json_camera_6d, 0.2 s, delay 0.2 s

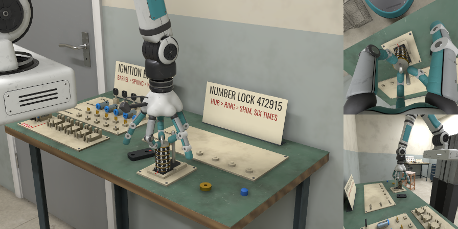R -23 77 1243, 2 94 35, 50 -31 81, 30, tips 0 -24 132, 93 -30 143, 14 18 132, -14 18 132, -94 -31 143. Base. Camera 593, -1 -94 -35
{"arm": {"position": [-0.023, 0.077, 1.243], "rotation": [-0.866, -0.163, 0.473, 0.500, -0.313, 0.808], "gripper": 0.030, "thumb": [0.000, -0.024, 0.132], "index": [0.093, -0.030, 0.143], "middle": [0.014, 0.018, 0.132], "ring": [-0.014, 0.018, 0.132], "little": [-0.094, -0.031, 0.143]}, "base": [0.000, 0.000, 0.000]}

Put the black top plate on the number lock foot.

{"arm": {"position": [-0.024, 0.061, 1.237], "rotation": [-0.866, -0.163, 0.473, 0.500, -0.313, 0.808], "gripper": 0.042, "thumb": [0.000, -0.028, 0.132], "index": [0.105, -0.034, 0.135], "middle": [0.017, 0.023, 0.132], "ring": [-0.017, 0.022, 0.132], "little": [-0.107, -0.035, 0.134]}, "base": [0.000, 0.000, 0.000]}
